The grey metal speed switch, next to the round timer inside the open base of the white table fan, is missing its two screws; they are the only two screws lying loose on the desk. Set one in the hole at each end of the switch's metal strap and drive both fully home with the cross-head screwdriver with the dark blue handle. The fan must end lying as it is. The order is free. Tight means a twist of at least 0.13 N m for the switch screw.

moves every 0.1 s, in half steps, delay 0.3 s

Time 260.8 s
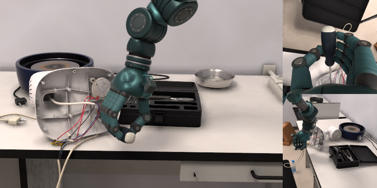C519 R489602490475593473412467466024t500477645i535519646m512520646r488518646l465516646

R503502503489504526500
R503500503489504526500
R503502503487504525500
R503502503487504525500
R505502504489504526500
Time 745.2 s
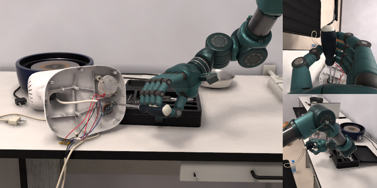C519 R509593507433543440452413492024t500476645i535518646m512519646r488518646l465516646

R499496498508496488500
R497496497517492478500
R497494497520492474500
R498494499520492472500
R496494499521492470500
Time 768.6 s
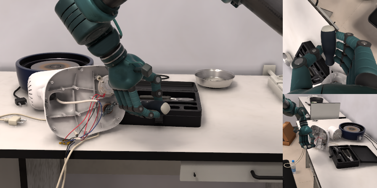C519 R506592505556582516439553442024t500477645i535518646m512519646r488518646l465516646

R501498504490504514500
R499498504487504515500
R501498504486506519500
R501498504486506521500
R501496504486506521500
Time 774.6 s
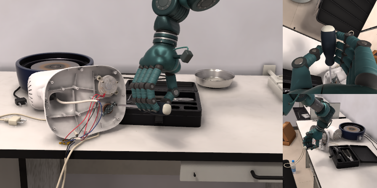C519 R508591506491593466418473450024t500476645i535518646m512519646r488518646l465516646

R495498496523492471500
R495500496521492470500
R493502496521490470500
R493502496521490470500
R493502496523490471500
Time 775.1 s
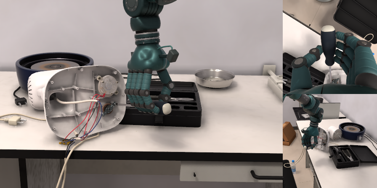C519 R507591505517597484419505442024t500476645i535518646m512519646r488518646l465516646

R495502496523492469500
R495502496523492469500
R495504496521490470500
R495506495520490472500
R499504498514494481500
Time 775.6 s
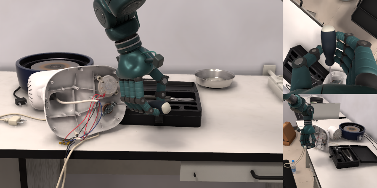C519 R506591505542591504428536440024t500477645i535518646m512519646r488518646l465516646

hold
R500502500
R498502499501500498500
hold
hold
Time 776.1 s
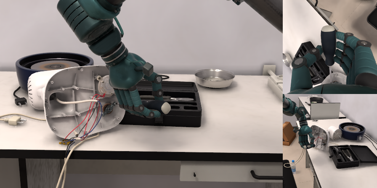C519 R506591504555582516438553441024t500477645i535518646m512519646r488518646l465516646

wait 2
R499498502
R499498504
hold
R499500502
R499500502
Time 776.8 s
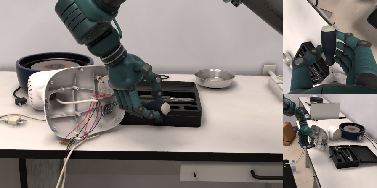C519 R506591504556582516439553442024t500477645i535518646m512519646r488518646l465516646

hold
hold
R500500500
hold
hold
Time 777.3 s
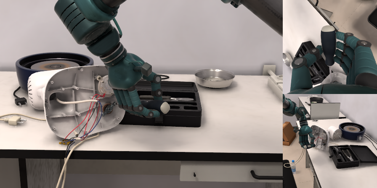C519 R506591505556582516439553442024t500477645i535518646m512519646r488518647l465516646

hold
R499500502
hold
R499500502
R499500502499500504500
R499500502495502509500
R499498504492504512500
R499498504490504514500
R501498504489504516500
R501498504489504516500
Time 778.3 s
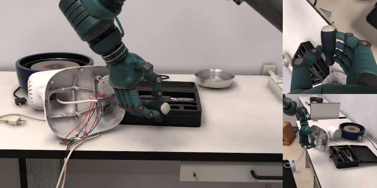C519 R506592505552584513436549441024t500477645i535518646m512519646r488518647l465516646

R501496504487506517500
R501498504486506521500m500487495r500489496
R502498507485506523500
R501498504486506521500
R501498504484506520500
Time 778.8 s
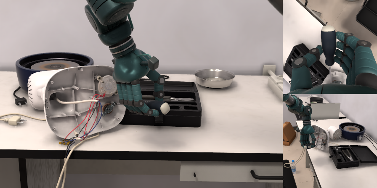C519 R506591505540592502427533440024t500477645i535518646m512519646r488518647l465516646

R503498505483506522500
R502498507485506523500
R503498505485506523500
R503498505486506521500
R503498505484506520500
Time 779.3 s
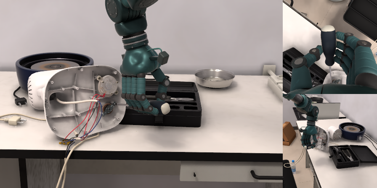C519 R507591506523597488420512441024t500477645i535518646m512519646r488518646l465516646

R501500504483506522500
R503500505485506523500
R503500505485506523500
R503500505486506521500
R503500505484506520500
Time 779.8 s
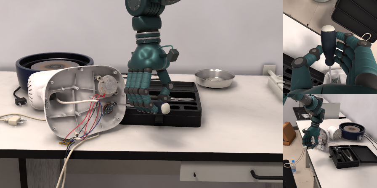C519 R507591506505597475417490445024t500477645i535518646m512519646r488518646l465516646

R503500505484506520500
R503500505485506523500
R503500505485506523500
R503502505484506520500
R503502505484506520500
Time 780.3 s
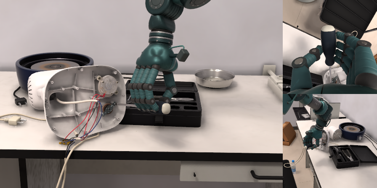C519 R508591506485591463419467452024t500477645i535519646m512519646r488518646l465516646

R501502504485506523500
R501502502485506523500
R501502502486508521500
R503502505486506521500
R503504505484506520500
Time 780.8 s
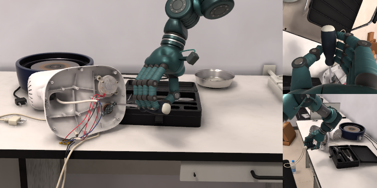C519 R508592507469583453423449461024t500476645i535519646m512519646r488518646l465516646

R503502505483506522500
R501504502485506523500
R501504502486506521500
R501502502486506521500
R501502504484506520500
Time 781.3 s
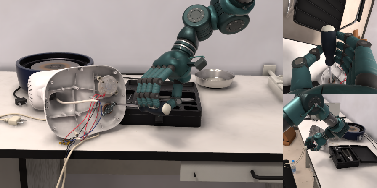C519 R508592507453569446432432472024t500477645i535518646m512519646r488518646l465516646

R501504504483506522500
R501504502485506523500
R501504502486506521500
R501504502486506519500
R501504502490504514500
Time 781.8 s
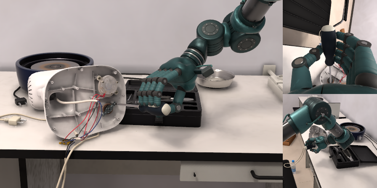C519 R509593507439553441444418485024t500476645i535518646m512519646r488518646l465516646

hold
hold
hold
R500498500
R501498496
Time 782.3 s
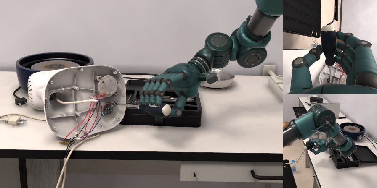C519 R509593507433543439451413492024t500477645i535518646m512519646r488518646l465516646

hold
R501498496501500498500
R499498498507496490500
R497496497516494480500
R497494497520492472500
R498492499521492470500
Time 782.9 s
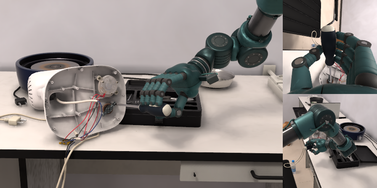C519 R509593506434544440451414491024t500476645i535518646m512519646r488518646l465516646

R496494499521492470500
R496494499523492471500
R496494499523490471500
R494494498521490470500
R494496498521492470500
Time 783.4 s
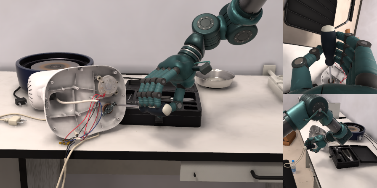C519 R509592506454570446431433472024t500476645i535518646m512519646r488518646l465516646

R495496496522492473500
R495496496522492473500
R495496496521492470500
R495498496521492470500
R495498496523492471500
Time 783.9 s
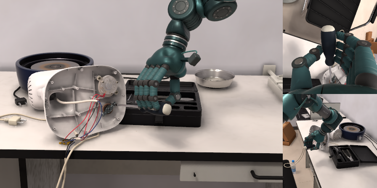C519 R508592506475587457421456457024t500476645i535518646m512519646r488518646l465516646

R495498496523490471500
R494498498523490471500
R495498496521492470500
R493498496523492471500
R493500496523490471500
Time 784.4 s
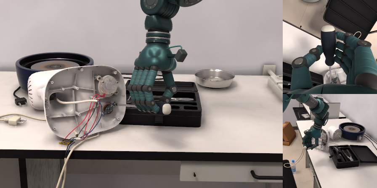C519 R508591505502596473417486446024t500476645i535518646m512519646r488518646l465516646

R493500496523490471500
R495502496521492469500
R495502496521492469500
R495504496523490471500
R495504496523490471500
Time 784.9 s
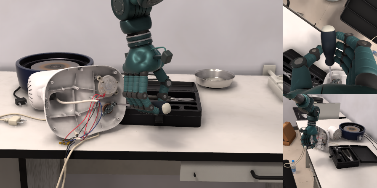C519 R507591505528596492422517440024t500476645i535518646m512519646r488518646l465516646

R495504495521490470500
R495506495521492470500
R497504497514494481500
R498504499507498491500
hold
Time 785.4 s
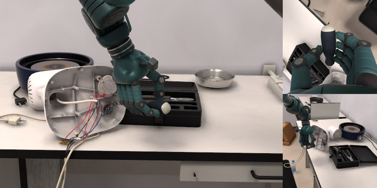C519 R506591504553584513436549441024t500476645i535518646m512519646r488518646l465516646

hold
hold
hold
R499500502
hold
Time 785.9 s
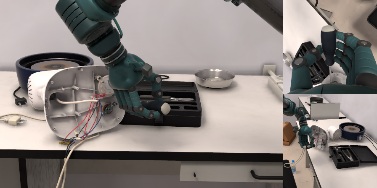C519 R506592504556582516438553442024t500476645i535518646m512519646r488518646l465516646

R498500501
R497500503
hold
hold
hold
R499500502
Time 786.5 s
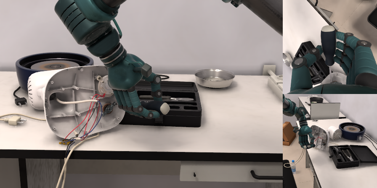C519 R506592505556582516438553442024t500476645i535518646m512519646r488518646l465516646

hold
R499500502
R499500502
R499500504497500503500
R501500504493502509500
R501498504492504512500
R499498504492504514500
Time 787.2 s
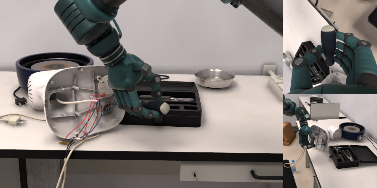C519 R506592505555582515438552441024t500477645i535518646m512519646r488518646l465516646

R501498504490504514500
R501498504489504516500
R501496504486506519500
R501498504486506521500
R503498505486506521500
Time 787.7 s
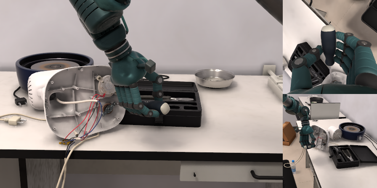C519 R506592505547588508432542440024t500477645i535518646m512519646r488518646l465516646

R501498504486506521500
R501496504484506520500
R501498504483506522500
R503498505485506523500
R503498505485506523500
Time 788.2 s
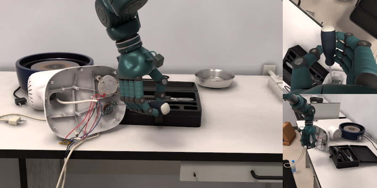C519 R506591506532595495424523440024t500477645i535518646m512519646r488518646l465516646

R503500505484506520500
R503500505484506520500
R503500505485506523500
R501498504485506523500
R503498505484506520500
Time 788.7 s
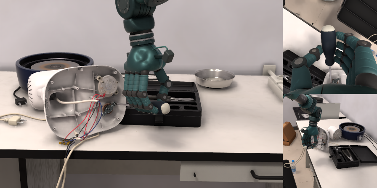C519 R507591506515597481418501442024t500477645i535518646m512519646r488518646l465516646

R503500505484506520500
R503500505483506522500
R503500505485506523500
R503502505486506521500
R501502502486506521500
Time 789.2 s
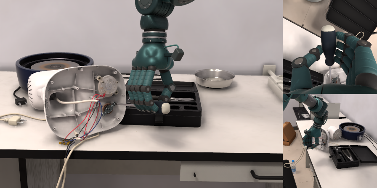C519 R507591506494595468417477448024t500477645i535518646m512519646r488518646l465516646

R501502502483506522500
R503502505483506522500
R503502505483506522500
R503500505486506521500
R503502503486506521500
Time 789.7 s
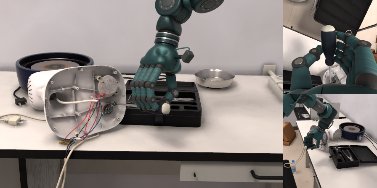C519 R508592507478588458420459456024t500476645i535518646m512519646r488518646l465516646

R501502502484506520500
R501504502484506520500
R501502504485506523500
R503502505485506523500
R501502502484506520500
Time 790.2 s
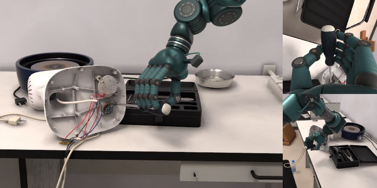C519 R508592507461577449427441466024t500476645i535518646m512519646r488518646l465516646

R501504502484506520500
R501504502485506523500
R501504502485508523500
R501504502484506520500
R501504502484506520500
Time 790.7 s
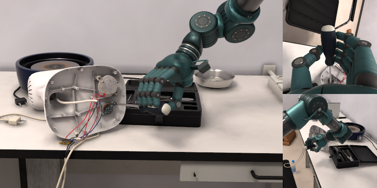C519 R509592507446562443437425478024t500476645i535518646m512519646r488518646l465516646

R501502502486506521500
hold
hold
R498500501
hold
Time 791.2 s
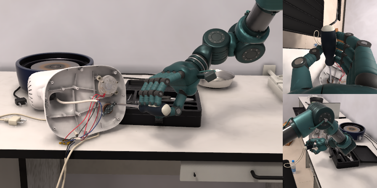C519 R509593507433544440451414491024t500476645i535518646m512519646r488518646l465516646

hold
hold
R500498500
R501498496
R501498496499500502500
R501500496500500500500
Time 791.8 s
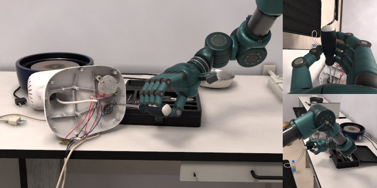C519 R509593507433543440451413492024t500476645i535518646m512519646r488518646l465516646

R501498498507496490500
R497494497517494478500
R497492497520492472500
R498494499520492472500
R496496499521492470500
